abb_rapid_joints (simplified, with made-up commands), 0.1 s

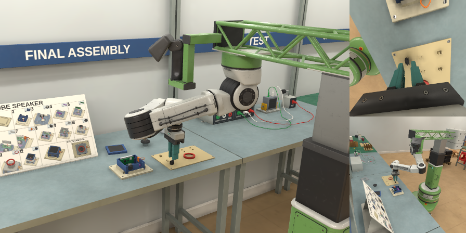R joints -77 77 104 126 -71 -87 43, 632 69 48, 1 0 -100, 100 -8 1, 20. Torso joints 376. Base. Camera -604 937 732, 78 -55 -31, -57 -82 3
MoveAbsJ [-77.0,76.8,103.9,125.8,-70.8,-86.5,43.5], v10, fine, tool0;
g_MoveTo 20.0;
Set_torso [375.8];
Set_base [0.0,0.0,0.0];

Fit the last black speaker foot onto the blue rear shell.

MoveAbsJ [-77.4,76.5,104.6,125.4,-70.2,-86.1,44.0], v30, fine, tool0;
Set_base [0.1,0.2,0.0];
